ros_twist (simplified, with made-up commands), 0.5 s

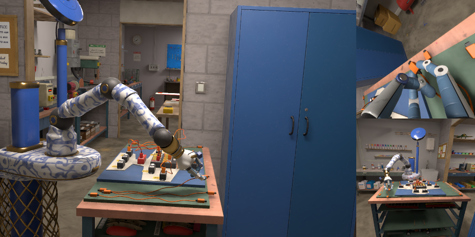R 763 36 91, 56 47 -68, -49 -47 -73, 22, tips 0 28 102, 14 2 147, -14 1 147. Base. Camera 1150 -1338 555, -34 93 -15, 93 35 4

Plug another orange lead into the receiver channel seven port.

twist: {linear: {x: -0.135, y: 0.124, z: 0.139}, angular: {x: -0.72, y: -0.06, z: 0.26}}
gripper: {position: 0.006}
thumb: {thumb_x: 0.000, thumb_y: -0.001, thumb_z: -0.002}
index: {index_x: 0.000, index_y: 0.000, index_z: 0.000}
middle: {middle_x: 0.000, middle_y: 0.000, middle_z: 0.000}
cmd_vel: {linear: {x: 0.000, y: 0.000}, angular: {z: 0.000}}
